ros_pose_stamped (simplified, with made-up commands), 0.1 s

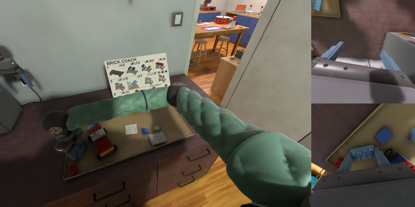R 529 279 23, 0 0 -100, 95 -31 0, 62. L 775 520 261, 0 0 -100, 0 100 0, 110. Camera 146 -10 607, 73 -16 -66, -21 -98 1
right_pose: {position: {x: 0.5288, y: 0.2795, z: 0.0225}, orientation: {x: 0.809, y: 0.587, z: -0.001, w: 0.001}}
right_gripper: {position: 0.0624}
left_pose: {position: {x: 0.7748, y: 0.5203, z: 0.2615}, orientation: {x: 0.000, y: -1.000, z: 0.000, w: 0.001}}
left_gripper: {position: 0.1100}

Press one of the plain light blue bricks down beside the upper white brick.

right_pose: {position: {x: 0.5287, y: 0.2796, z: 0.0369}, orientation: {x: 0.809, y: 0.587, z: -0.001, w: 0.001}}
right_gripper: {position: 0.0526}
left_pose: {position: {x: 0.7748, y: 0.5203, z: 0.2615}, orientation: {x: 0.000, y: -1.000, z: 0.001, w: 0.002}}
